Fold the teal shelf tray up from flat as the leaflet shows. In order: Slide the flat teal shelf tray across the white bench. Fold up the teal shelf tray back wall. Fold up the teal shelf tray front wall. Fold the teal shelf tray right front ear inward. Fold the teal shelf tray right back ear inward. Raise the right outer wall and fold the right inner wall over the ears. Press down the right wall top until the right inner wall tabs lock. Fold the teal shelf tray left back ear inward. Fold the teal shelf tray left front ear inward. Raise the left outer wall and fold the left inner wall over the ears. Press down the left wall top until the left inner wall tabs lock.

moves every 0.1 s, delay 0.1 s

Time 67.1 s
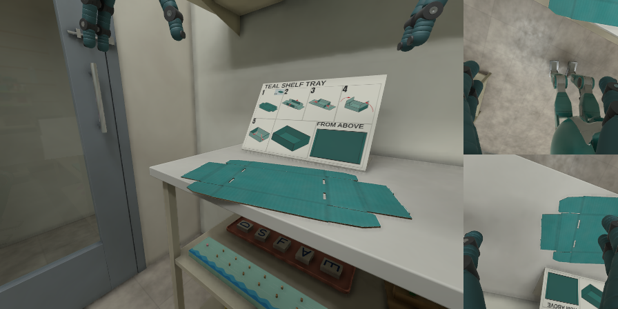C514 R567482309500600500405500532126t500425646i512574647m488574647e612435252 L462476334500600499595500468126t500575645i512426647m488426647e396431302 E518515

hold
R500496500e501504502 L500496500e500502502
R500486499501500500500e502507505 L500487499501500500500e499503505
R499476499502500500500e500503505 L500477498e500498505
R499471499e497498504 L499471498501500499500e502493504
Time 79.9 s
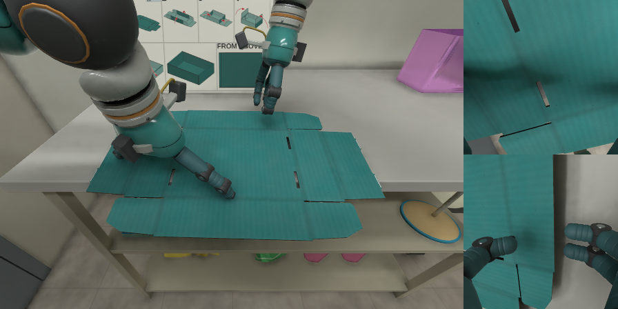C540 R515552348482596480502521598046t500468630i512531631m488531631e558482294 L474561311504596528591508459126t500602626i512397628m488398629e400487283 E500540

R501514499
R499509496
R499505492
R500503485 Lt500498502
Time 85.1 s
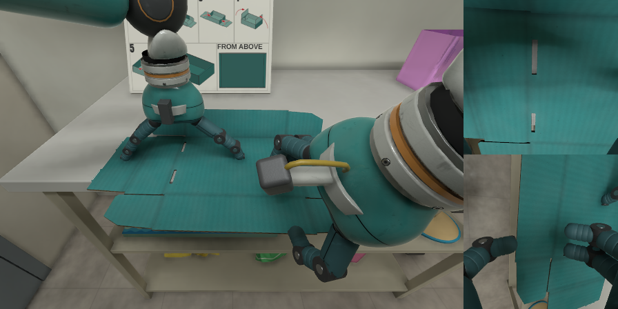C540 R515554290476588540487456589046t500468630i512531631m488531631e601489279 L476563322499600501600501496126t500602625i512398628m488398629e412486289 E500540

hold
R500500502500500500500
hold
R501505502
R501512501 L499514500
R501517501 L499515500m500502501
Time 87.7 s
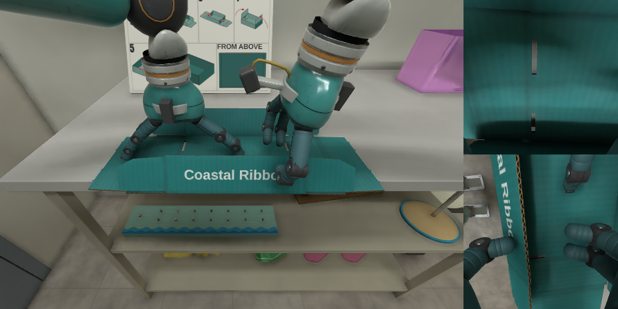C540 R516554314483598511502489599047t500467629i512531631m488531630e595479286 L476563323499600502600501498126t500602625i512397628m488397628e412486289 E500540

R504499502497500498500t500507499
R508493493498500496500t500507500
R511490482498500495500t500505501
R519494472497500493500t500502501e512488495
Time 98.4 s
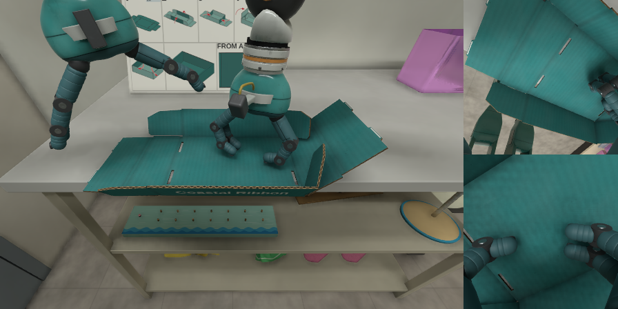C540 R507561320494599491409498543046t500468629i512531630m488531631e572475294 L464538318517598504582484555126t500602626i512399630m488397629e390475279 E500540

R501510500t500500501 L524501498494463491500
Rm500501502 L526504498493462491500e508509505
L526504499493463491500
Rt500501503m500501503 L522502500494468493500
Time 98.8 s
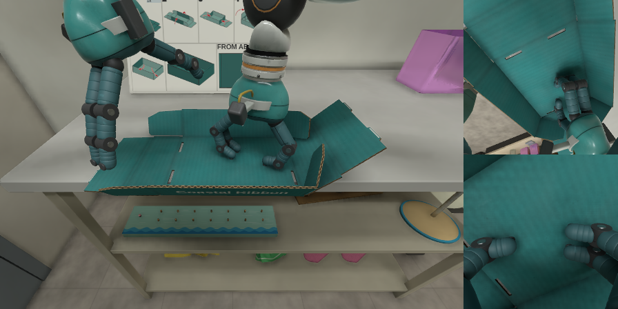C540 R507562321494599492409498542046t500468628i512531630m488530629e572476294 L475538317526596508537482591126t500602626i512399630m488398629e392479280 E500540

L518502500495476494500
Rm500502504 L510501501497487496500
L503501501499495499500
Rt500501503m500502504 L500500501500499500500
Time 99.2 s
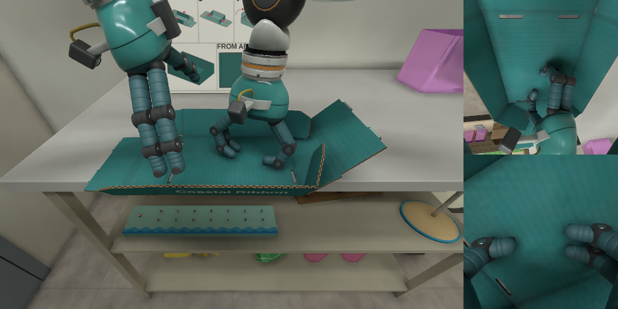C540 R507562321494599492409498542046t500468628i512531630m488530629e572476294 L482538317531594512501488599126t500602626i512399630m488398629e395482282 E500540

Rt500501503
Rt500501504
Rm500503505
L499501503
hold
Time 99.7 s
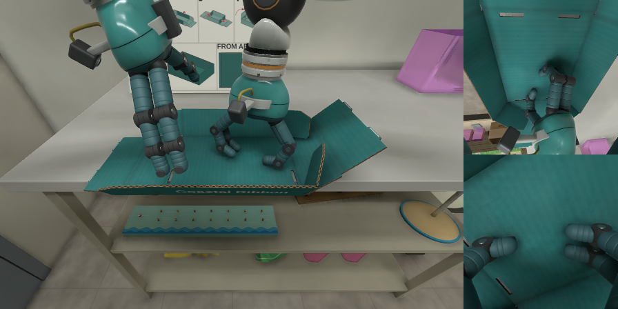C540 R507561321494599492409498542046t500468629i512531630m488530630e572475295 L482538317531594512500487599126t500602626i512399630m488398629e395482282 E500540

hold
hold
Rm500504504 L503506500
L506511498
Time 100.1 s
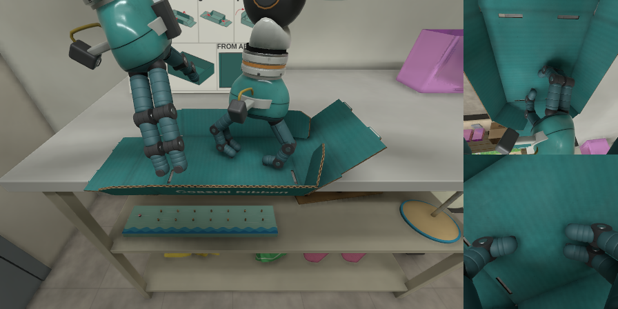C540 R507561321494600492409498542045t500468630i512531630m488530630e572475295 L482538317531594512500487599126t500602626i512399630m488398629e395482282 E500540

L507515497
Rt500500503 L506517497499501500500
L503519499
Rm500505503 L501518502500500500500
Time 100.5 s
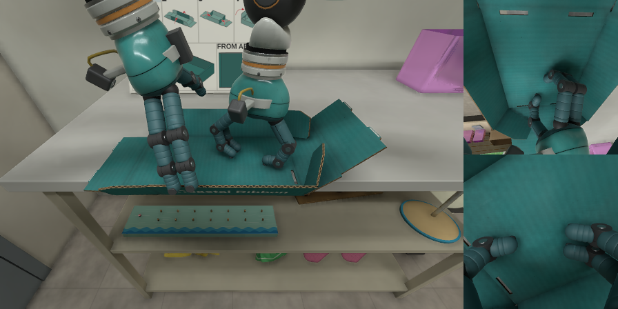C540 R507561321494600492409498542045t500468630i512531630m488530630e572475295 L485545315531594511501488599126t500602626i512399630m488398629e397486282 E500540

L500511509
L500504516
Rm500505504 L500501521499500500500
L500502521498500500500
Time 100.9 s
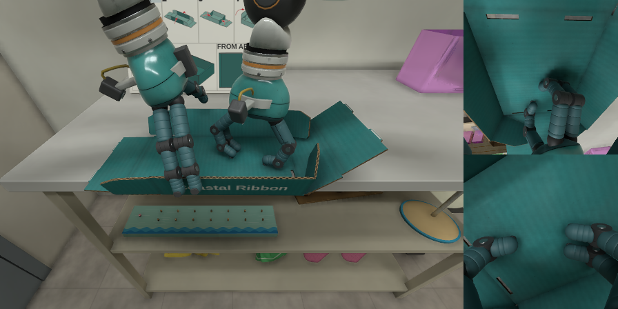C540 R507561321494600492409498542045t500469630i512531630m488531630e572475295 L485548319531595510501489599126t500602626i512398628m488398629e399488282 E500540

L500505515496500500500
Rt500499503 L499508508494500500500
Rm500505504 L499510505492500500500
L500509503493500500500i500501501
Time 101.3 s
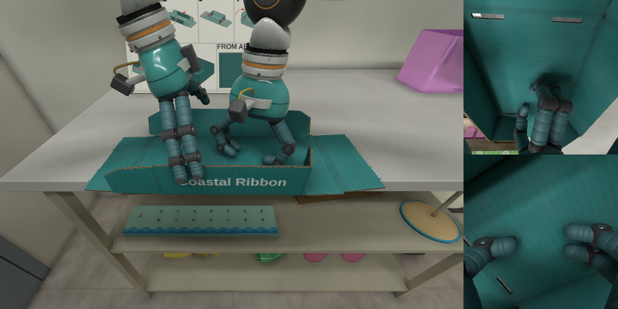C540 R507561321494600492410498543045t500469630i512531630m488531630e572475295 L485550323531595501501498600126t500602626i512397628m488398629e403488284 E500540

L500506499497500500500
R501510499 L499502495
R501505499t500498503m500506504 L499500492i500502502
R501498500 L499500491
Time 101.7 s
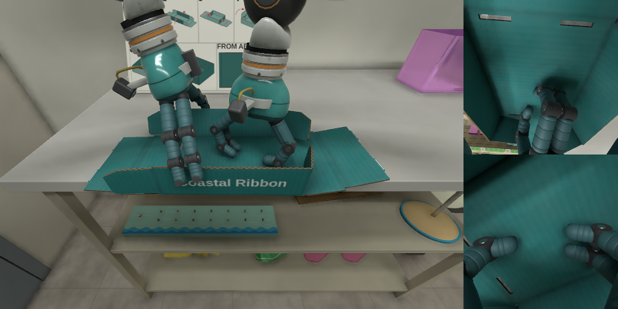C540 R507561321494600492410498543045t500469630i512531630m488531631e572475294 L485551321531595496501504600126t500602625i512396627m488398629e404489285 E500540

R500487500 L500500494i500503502
R500476500m500504502 L500500497
R502466499501503504500t500500498m500498498
R504461499502506507500m500496497e524476494
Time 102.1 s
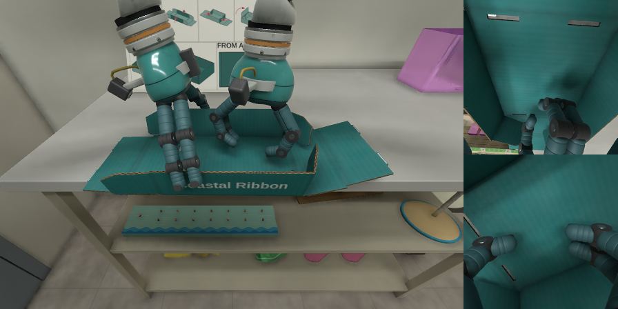C540 R507553321493599492410497543050t500467632i512531630m488536634e574472294 L485550319531595497501503600126t500602625i512399629m488398629e403489284 E500540

R508463498504508509500t500501498m500496497
R510469497505510509500 Lt500499501
R517482493505509507500 Li500499499
R526491489506507505500t500500499 Li500498499
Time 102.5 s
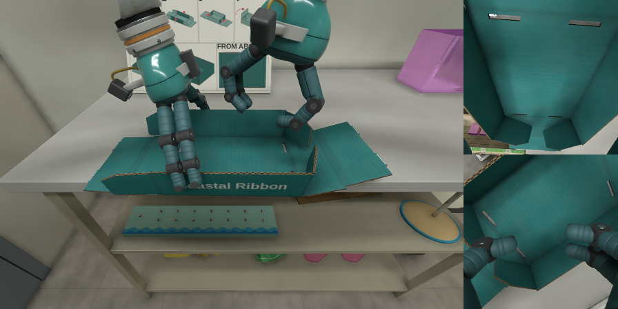C540 R511538320480598501417483554047t500468630i512531630m488532631e586463291 L485551319531595497501503600126t500602625i512400630m488398629e403489283 E500540

R537496483506507504500
R547498478507507503500 Li500498499
R554499473507506503500e554488457
R557499471506505503500m500499500
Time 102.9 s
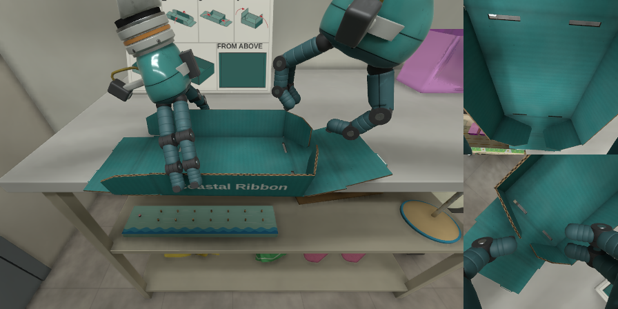C540 R528536312475596514425472559047t500468629i512531630m488532631e606460280 L485551319531595497501503600126t500602625i512397628m488398629e403489283 E500540

R554500472506504503500
R550501475506502504500 Lt500498501i500502501
R548509477506497505500
R545517479506493506500
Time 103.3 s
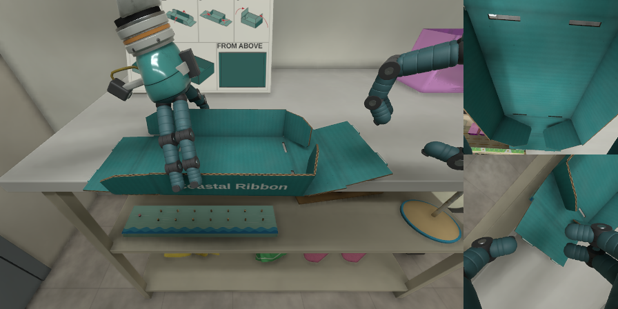C540 R551536300470592524429461559046t500468629i512531630m488531631e627454255 L485551319531595497501503600126t500602625i512397628m488398629e403489284 E500540

R538525482505492507500
R529531488504492506500
R516536496502495503500
R505538501 Lt500500501
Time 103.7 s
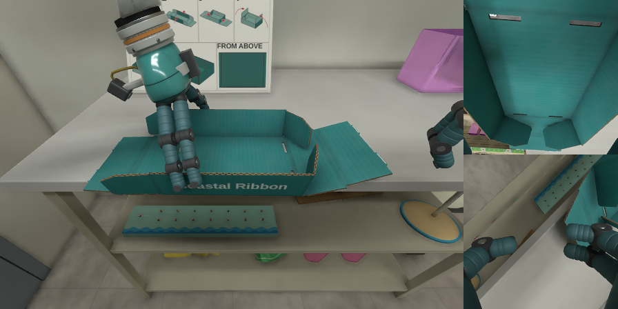C540 R566547294459587527427451548046t500468629i512531630m488531631e634453237 L485551319531595497501503600126t500601626i512398629m488398629e403489284 E500540

R499539504500500500500e496521520 Lt500501500
R499539506
R499533506 Li500499499
R499527503 Lt500499500
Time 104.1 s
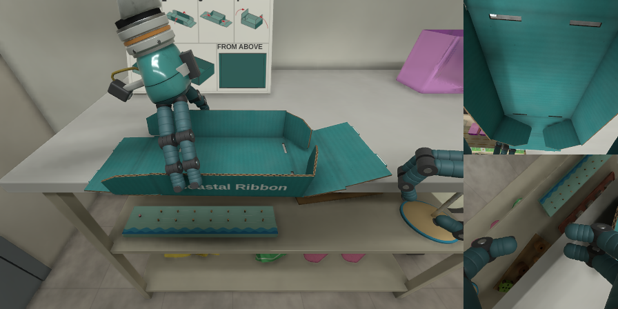C540 R566564295459587527427451547046t500468629i512531630m488531631e633462244 L485551319531595497501503600126t500602625i512399629m488398629e403489283 E500540

R499514502500500500500
hold
hold
R500500500 Li500498498
hold
